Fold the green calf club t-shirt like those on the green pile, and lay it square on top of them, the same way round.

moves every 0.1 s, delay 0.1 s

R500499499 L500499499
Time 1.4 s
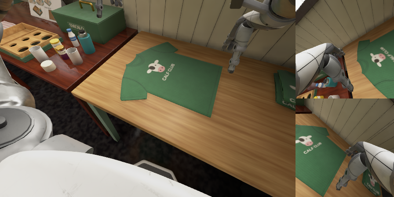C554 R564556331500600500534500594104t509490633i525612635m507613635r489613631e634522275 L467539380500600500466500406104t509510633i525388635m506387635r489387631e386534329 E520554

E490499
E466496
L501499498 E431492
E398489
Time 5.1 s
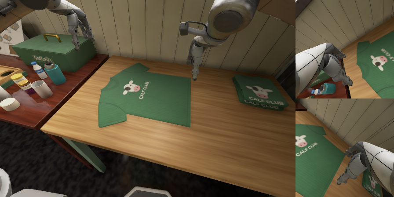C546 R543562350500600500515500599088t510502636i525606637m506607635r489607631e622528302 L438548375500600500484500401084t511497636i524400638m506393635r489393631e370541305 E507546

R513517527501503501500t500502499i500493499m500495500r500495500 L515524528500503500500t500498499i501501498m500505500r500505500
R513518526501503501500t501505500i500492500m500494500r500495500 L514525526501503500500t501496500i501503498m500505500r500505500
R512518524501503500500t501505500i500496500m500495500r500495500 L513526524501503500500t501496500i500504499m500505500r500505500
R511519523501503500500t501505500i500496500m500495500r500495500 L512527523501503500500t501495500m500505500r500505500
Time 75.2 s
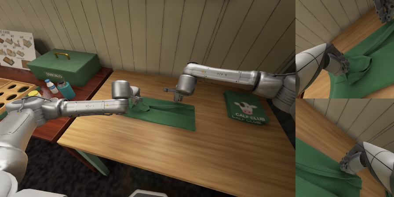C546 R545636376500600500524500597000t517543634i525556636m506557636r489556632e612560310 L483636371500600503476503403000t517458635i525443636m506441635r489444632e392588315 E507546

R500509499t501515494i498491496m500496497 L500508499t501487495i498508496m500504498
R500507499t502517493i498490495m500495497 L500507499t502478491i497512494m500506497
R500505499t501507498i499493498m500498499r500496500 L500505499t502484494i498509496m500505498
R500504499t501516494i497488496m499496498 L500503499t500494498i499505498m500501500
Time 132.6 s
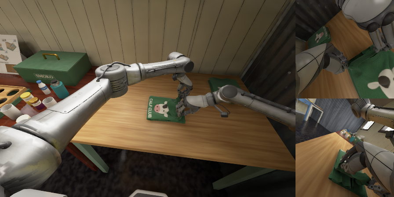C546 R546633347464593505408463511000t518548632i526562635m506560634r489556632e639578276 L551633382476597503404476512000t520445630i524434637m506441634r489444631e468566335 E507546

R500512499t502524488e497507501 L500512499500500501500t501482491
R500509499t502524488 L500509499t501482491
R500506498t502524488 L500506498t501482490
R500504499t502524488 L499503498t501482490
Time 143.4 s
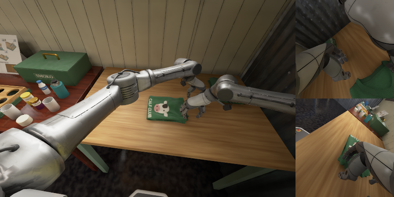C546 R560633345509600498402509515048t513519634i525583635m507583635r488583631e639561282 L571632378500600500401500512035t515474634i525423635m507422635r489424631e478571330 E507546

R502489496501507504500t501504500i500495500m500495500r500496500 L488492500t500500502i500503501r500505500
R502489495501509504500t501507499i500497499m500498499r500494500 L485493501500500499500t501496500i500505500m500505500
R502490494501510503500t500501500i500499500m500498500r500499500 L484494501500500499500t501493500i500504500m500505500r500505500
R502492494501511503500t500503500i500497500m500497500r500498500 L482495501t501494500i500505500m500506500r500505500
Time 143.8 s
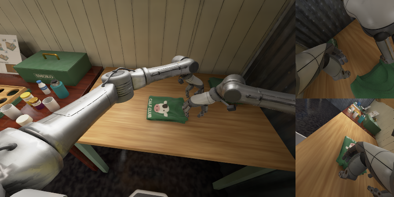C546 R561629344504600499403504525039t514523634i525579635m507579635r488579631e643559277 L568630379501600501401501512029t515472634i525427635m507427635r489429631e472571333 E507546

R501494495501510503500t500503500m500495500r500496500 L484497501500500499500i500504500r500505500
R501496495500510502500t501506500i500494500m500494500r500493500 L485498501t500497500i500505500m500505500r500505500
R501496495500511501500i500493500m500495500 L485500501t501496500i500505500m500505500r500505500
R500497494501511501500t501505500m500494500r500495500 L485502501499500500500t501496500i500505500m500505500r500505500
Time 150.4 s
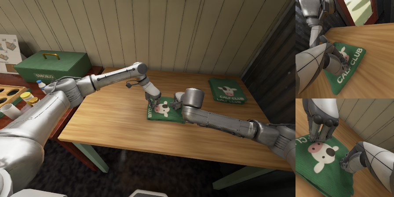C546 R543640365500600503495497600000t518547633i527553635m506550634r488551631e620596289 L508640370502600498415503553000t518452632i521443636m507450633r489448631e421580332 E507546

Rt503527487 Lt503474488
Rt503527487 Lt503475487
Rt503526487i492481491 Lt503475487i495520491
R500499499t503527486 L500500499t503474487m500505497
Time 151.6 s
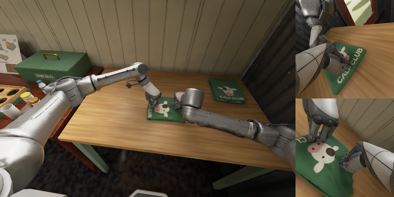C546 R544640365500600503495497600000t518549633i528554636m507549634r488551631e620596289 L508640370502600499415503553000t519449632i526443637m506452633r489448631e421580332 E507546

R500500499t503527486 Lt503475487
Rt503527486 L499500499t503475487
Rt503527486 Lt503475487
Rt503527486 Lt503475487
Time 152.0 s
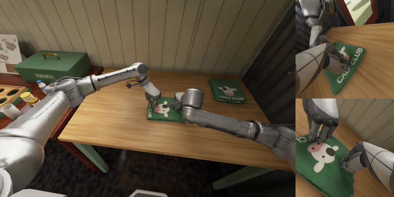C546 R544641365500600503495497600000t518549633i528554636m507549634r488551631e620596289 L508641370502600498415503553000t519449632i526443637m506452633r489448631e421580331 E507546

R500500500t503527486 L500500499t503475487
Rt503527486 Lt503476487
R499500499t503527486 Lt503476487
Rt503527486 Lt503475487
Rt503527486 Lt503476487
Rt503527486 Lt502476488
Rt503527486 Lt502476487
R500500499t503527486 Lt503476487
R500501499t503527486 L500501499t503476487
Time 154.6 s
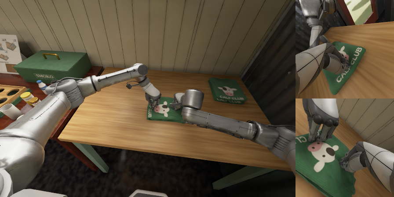C546 R544642365500600503494497600000t518549633i528554636m507549634r488551631e620596289 L508641370502600498415503553000t519449632i526443637m506452632r489449631e421581331 E507546

R503499504500496500500t503527487 L501500497501495500500t502476487
R503499505500494500500t503527486 L502500497500494500500t502476487
R504500506500493500500t503527486 L503500496500493500500t502476487
R504500507500491500500t503527486m498493497 L503500496500492500500t502476487
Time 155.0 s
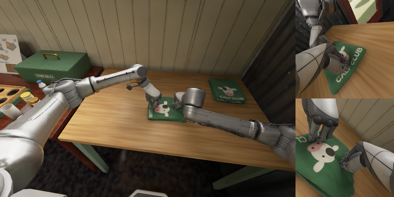C546 R544642367500600503488497599000t518549633i528554636m507549634r488551631e621595289 L509641369502600499412502547000t519449632i526443637m506452632r489449631e419581331 E507546

R504500508500490500500t503527486 L503500495500490499500t502476487
R504499509500490500500t503526486 L504500496500490499500t502476487
R504499509500490501500t503526487m501497498 L505500496500490500500t502476487
R504500509500490501500t503526487 L505500495500490500500t502476487
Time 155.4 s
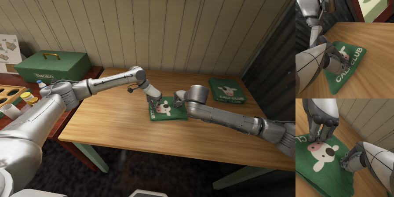C546 R546642371500600503475497597000t519550633i528554636m505544632r488551631e623591290 L510641368503600499407503535000t519449632i526443636m506452632r489449631e416583329 E507546

R504500509500490500500t503526487 L505500495500489500500t502476488
R503499509501490500500t503526487 L505500495500489500500t502476488
R503499509501489500500t503525487 L505500496500490500500t502476487
R503500509500489500500t503525487 L506500496501490499500t503475487
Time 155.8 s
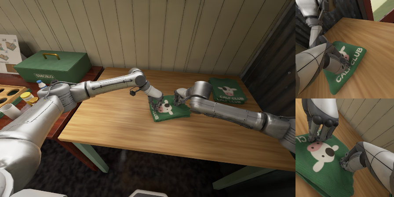C546 R547642375499600503461497592000t519551633i528554636m506544631r488551631e624587291 L512641366502600499402502521000t519450632i526443636m506452632r489449631e414583328 E507546

R502499509500490500500t503525487 L506500496501490499500t503475487
R501500508500490501500t503525487 L506500495500489500500t503475487
R502499508500490501500t503525487 L506500496500489500500t503475487
R502499508500490500500t503525487 L507501496500490500500t503475487
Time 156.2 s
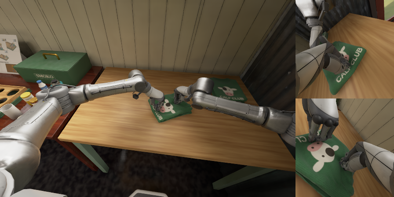C546 R548642378499600502448497585000t519551633i528554636m506543631r488551631e625582293 L515641365503600500400503506000t519449632i526443636m506452632r489449631e412585327 E507546

R502499509500490500500t503525487e496486510 L507500496501490500500t503475487
R501500508500490500500t503525487e495485511 L507500496501490500500t503475487
R501499508501490500500t503525487 L508500496500490500500t503475487
R501500508501490500500t503525487 L508500497500490500500t503476487
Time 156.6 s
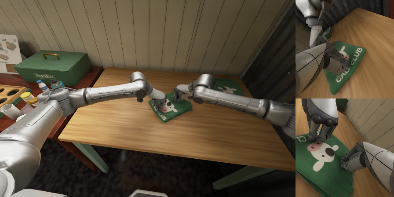C546 R549642382498600502436497577000t519551633i528554636m506543631r488551631e624577296 L518641364502600501400502492000t519449632i526443636m506452632r489449631e412588326 E507546

R500500508500490500500t503525487 L508500497500490500500t503476487
R500499507500490500500t503525487 L508500497501489500500t503475487
R500499507500490500500t503525487 L508500497501489500500t503476487
R500499507500490500500t503525487 L509500497500490500500t502476487
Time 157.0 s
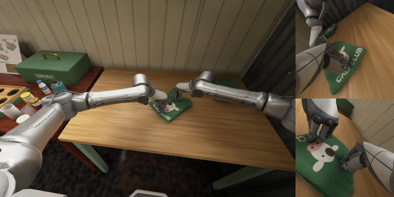C546 R549642385498600502426497567000t519551633i528554636m506543631r488551631e622572300 L521642363502600501403502477000t519449632i526443636m506452632r489449631e414592325 E507546

R499500507500489500500t503525487 L509500497500490500500t502476487
R499500507500489499500t503525487 L509500498501490500500t502476487
R499499507500490499500t503525487 L509500498501490500500t502476487
R499499507500490500500t503525487 L509500498500490500500t502476487e511509498
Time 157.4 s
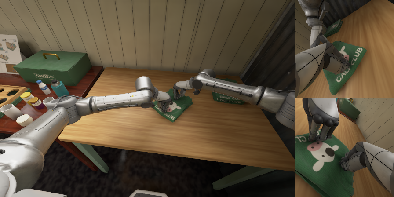C546 R549642389497600502416497554000t519551633i528554636m506543630r488551631e618571304 L525642362502600501407502463000t519449632i526443636m506452632r489449631e417596323 E507546

R499499507500490500500t503525487 L509500498500489500500t502476487e512509498
R498500506500490500500t503525487 L509500498501489500500t502476487e513510498
R499499505500490500500t503525487 L509500498501490500500t502476487
R498500505500490500500t503525487 L510500498500490500500t502476487
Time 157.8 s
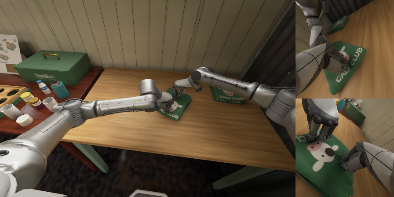C546 R549642392497600501409497542000t519551633i528554636m506543630r488551631e613571307 L528641362502600501414503449000t519449632i526443637m506452632r489449631e421600322 E507546

R498499506500490500500t503525487 L510500499500490500500t502476487
R498500505500490499500t503525487 L510501499500490500500t502476487
R498499505500489499500t503525487 L510500500501490500500t502476487
R498499505500489500500t503525487 L510500500501489500500t502476487
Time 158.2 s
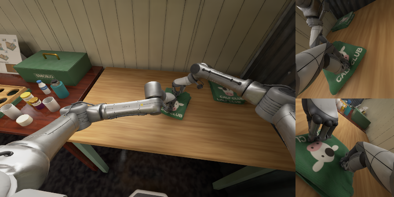C546 R548642394497600501404497526000t519551633i528554636m506542630r488551631e605573311 L533641362502600501423503436000t519449632i526443636m506452632r489449631e428605321 E507546

R498500505500490500500t503525487 L510500500500489501500t502476487
R498500505500490499500t503525487 L510500500500490501500t502476487
R498499504500490499500t503525487 L511500500501490500500t502476487
R497499504500491499500t503525487 L509500500501491500500t502476487
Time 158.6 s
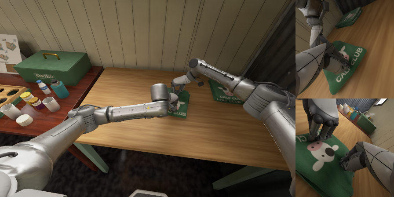C546 R548642397497600500401497513000t519551633i528554636m506542630r488551631e598573315 L537641362502600502432502427000t519449632i526443637m506452632r489449631e434607320 E507546

R498499502500492500500t503525487 L508500500500492500500t502476487
R498499501500493500500t503525487 L507500500500493500500t502476487
R498500501500495500500t503525487 L506500500500494500500t502476487
R498500500500496499500t503525487 L504500500501496501500t502476488
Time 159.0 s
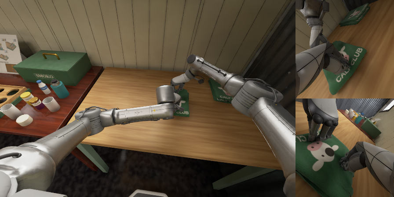C546 R547642398496600500400496501000t519551633i528554636m506542630r488551631e590573318 L540641362502600502441503419000t519449632i526443636m506452632r489449631e440609319 E507546

R499499499500497499500t503525487 L503500500501497501500t502476488
Rt503525487 Lt502476487
R499499499t503525487 Lt503475487
Rt503525487 L500500499500500500500t503475487
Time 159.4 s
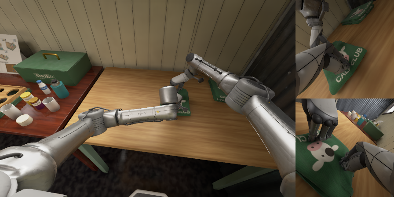C546 R547642399497600499400497497000t519551633i528554636m506542630r488551631e586572320 L542641363501600503446503416000t519449632i526443636m506453632r489449631e443609319 E507546

Rt503525487 Lt503476487
Rt503525487 Lt503476487
Rt503525487 Lt503476487
Rt503525487 Lt502476487
Rt503525487 Lt502476487
Rt503525487 Lt502476487
Rt503525487 Lt502476487
Rt503525487 Lt502476487
Rt503525487 Lt502476487
Rt503525487 Lt502476487
Rt503525487 Lt502476487
Rt503525487 Lt502476487
Rt503525487 Lt502476487
Rt503525487 Lt502476487
Rt503525487 Lt502476487
Rt503525487 Lt502476487
Rt503525487 Lt502476487
Rt503525487 Lt502476487
Rt503525487 Lt502476487
Rt503525487 Lt502476487
Rt503525487 Lt502476487
R500497498t503525487 L500498500t502476487
R500494498t503525487 L500495500t502476487
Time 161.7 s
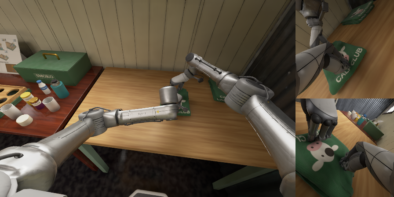C546 R547642399497600499400497497000t519551633i528554636m506542630r488551631e585572320 L542641363501600503446503416000t519449632i526443637m506453632r489449631e443609319 E507546

R500491497501500500500t503525487 L499492499t502476487
R499488497t503525487 L499489499499501500500t502476488
R500485497501501500500t503525487 L499487499t502476488
R499483498500502501500t503525487e504491500 L499485499t502476487
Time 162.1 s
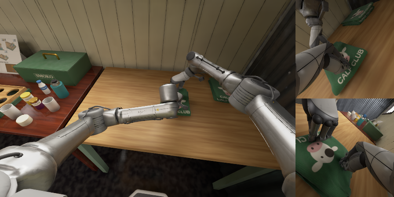C546 R547638399497600500400497497000t519551633i528555636m506542630r488551631e588571319 L542638363501600502445502417000t519449632i526443637m506453632r489449631e443608319 E507546

R500483497500502500500t503525487e506490499 L497483499500501500500t502476487
R500482496500503500500t502520491i493483493m500502502e509491499 L496481500500502500500t502481491i495518492m500501499
R502482494500504500500t499494502i497499499m501513505r500504500 L493481501500503500500t502477489i495521491m500503499
R504482492500506501500i499501500m501511504 L488482502500505500500t500489496i499514495m500497501r500497500e487488508
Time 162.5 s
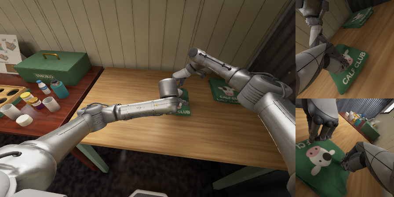C546 R547632398497600500400497501000t519550633i524557637m506542630r488551631e593567318 L541631363501600502443502418000t519449632i521441637m506452632r489449631e442605321 E507546

R506483489500508500500t499493501i501502500m501512504r500506500 L483482503500507499500t500496498i503510496m501494501r500495500e479487507
R508484485500510500500t499495501i499497499m501509504r500503500 L477482505500508499500t499504500i501501499m501492502r500495500
R509484482500512500500t499492501i500503500m500509503r500505500 L473482506501510499500t498511501i500496499m500491502r500492500
R510485480500513501500t499494502i500498499m500510504r500502500 L469483508501511499500t498509502i500499499m500492503r500497500
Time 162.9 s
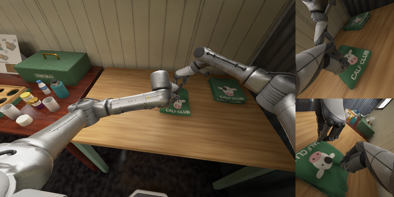C546 R550625393497600501401497513000t518549633i525560637m506548632r488557631e605564313 L533625365502600502435503424000t519450632i525440637m506449633r489444631e434601324 E507546

R511486479500514501500t498490501i500503499m500510503r500505500 L467484508500512499500t498511502i500497500m500490503r500495500
R511488479500514501500t499494501i499499499m500508503r500501500 L466485509500512499500i500498500
R510489480500513500500t499495500i500503499m500506501r500504500 L467486508501512499500t499506500i500495500m500494500r500494500
R509490480500513500500t500499500i500501499m500503500r500501500 L467487508501511499500t500502500i500498500m500498500r500498500
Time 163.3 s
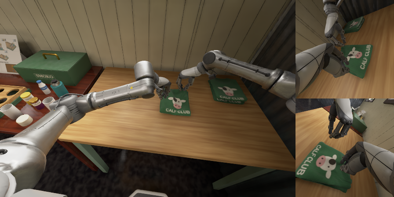C546 R555620386497600502405497532003t517541634i525561636m506559635r488561631e620560304 L520618369504600503423505436007t517461634i525438636m506438636r489438631e420595324 E507546

R509491481500512500500t499496500i500504500m501505500r500504500 L469488508500510499500t499504501i500496500m500496500r500496500
R508493482500512501500t500498500i500502500m500502500r500502500 L471489509500510500500t500502501i500498500
R507494483499512501500t499495500i500505500m500505500r500505500e515489485 L472490509500510500500t499505500i500495499m500495500r500494500
R507494484499512500500t500498500i500502500m500502500r500502500e514490485 L472490509500510499500t500501500i500499500m500499500r500499500
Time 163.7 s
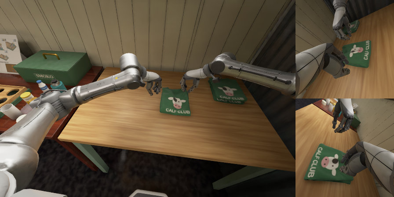C546 R559617378497600502414497551011t516537634i525564635m506565635r488565631e632554294 L507614373505600503414506450017t516466635i525433636m506433636r489433631e405587323 E507546

R507493484500511500500t499495500i500505500m500505500r500505500e513493485 L471490509500510499500t500503500i500496500m500496500r500496500
R507494483500511500500t500498500i500502500m500502500r500502500 L471491509500511499500t500501500i500499500m500499500r500499500
R507494483500511500500t499495500i500505500m500505500r500505500 L471491510500511499500t499504500i500496500m500495500r500495500
R506496482500512500500t500498500i500502500m500502500r500501500 L471493510500510499500t500501500i500499500m500499500r500499500
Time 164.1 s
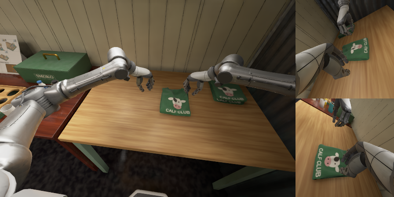C546 R561615372498600503422497562019t516533634i525568635m506568635r488569631e636552289 L497611376507600503408507462022t515468635i525430636m506431636r489430631e398583321 E507546

R506496483500512500500t499495500i500505500m500504500r500504500 L471492510500510500500t499504500i500496500m500496500r500496500
R506497484500511500500t500498500i500502500m500502500r500502500 L472493510500510500500t500501500i500499500m500499500r500499500
R505498485500510500500t499495500i500505500m500505500r500505500 L474494510500510500500t499504500i500496500m500496500r500496500
R504498487500509500500t500498500i500502500m500502500r500502500 L477496508500508500500t500501500i500499500m500499500r500499500
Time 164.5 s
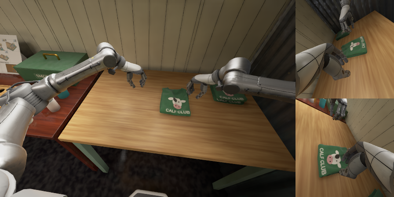C546 R564614366498600503433497574027t515529634i525572635m506572635r488573631e641552282 L485608381508600502403508476028t515471635i525427636m506427636r489426631e392578320 E507546

R503498489500507500500t499495500i500504500m500504500r500505500 L481497507500507500500t499504500i500496500m500496500r500496500
R503498491500506500500t500498500i500501500m500501500r500502500 L485498505499505500500t500501500i500499500m500499500r500499500
R502499493500504500500t499496500i500504500m500505500r500505500 L489498504499504500500t499504500i500496500m500496500r500496500
R501500495500503500500t499494500i500507500m500507500r500506500 L492498502500503500500t499506500i500494500m500494500r500494500
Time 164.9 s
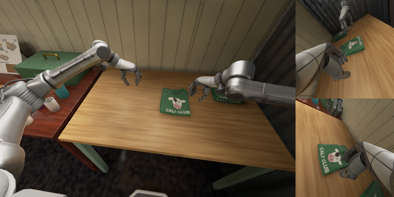C546 R566613362498600503441496581035t514525634i525576635m506576635r488577631e644553278 L478607384509600501402509485034t514474635i525424636m506424636r489423631e390575319 E507546

Rt498491500i500510500m500510500r500509500 Lt499509500i500491500m500491500r500491500
Rt499491500i500509500m500509500r500509500
hold
hold
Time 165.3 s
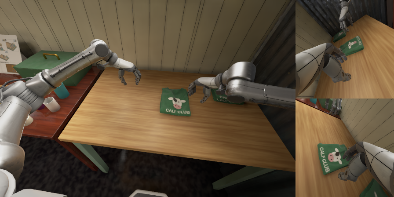C546 R566613361498600503443496582055t513516634i525587635m506587635r488587631e644554277 L477607384509600501401509487051t513483635i525415636m506415636r489414631e390575319 E507546

E497500
E480499
E452498
E427496
